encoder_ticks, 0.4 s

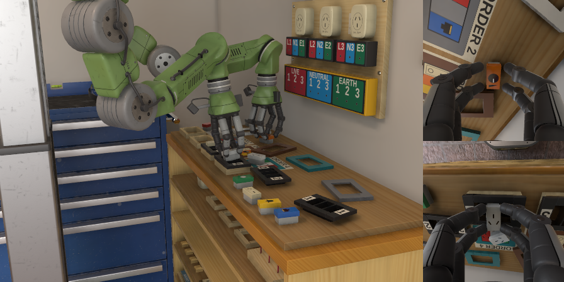R joints -35 -14 22 106 111 146 62, 370 -51 65, 12 -13 -98, 0 99 -13, 18, tips 18 -17 146, 18 17 146, -18 17 146, -18 -17 146. L joints -6 14 25 62 136 126 -15, 560 148 45, 0 0 -100, 92 39 0, 29, tips 18 22 147, 18 -22 147, -18 -23 147, -18 22 147. Torso joints 821. Base. Camera -22 -1155 391, 29 92 -25, 95 -30 -2
1653,1890,2299,3250,3305,3710,2748,18,18,-17,146,18,17,146,-18,17,146,-18,-17,146,1980,2208,2329,2755,3590,3479,1874,29,18,22,147,18,-22,147,-18,-23,147,-18,22,147,821,0,0,2048

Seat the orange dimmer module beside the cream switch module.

1757,1904,2300,3236,3412,3739,2673,3,18,-8,143,18,4,141,-18,5,142,-18,-5,142,1980,2209,2326,2754,3595,3473,1878,4,18,16,147,18,-15,147,-18,-16,147,-18,14,147,821,0,0,2048
